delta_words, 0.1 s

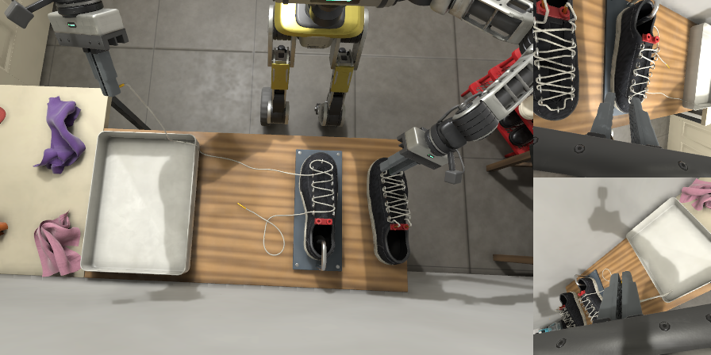R -273 545 257, 7 72 -69, -88 37 30, 3. L 286 797 169, -52 82 -26, -86 -47 21, 20. Base. Camera 1866, -1 98 18, 100 1 0

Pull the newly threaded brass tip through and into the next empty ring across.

R right 49 down 62 near 15 tipaway 10 ccw 8 close 3 L right 0 B500500500
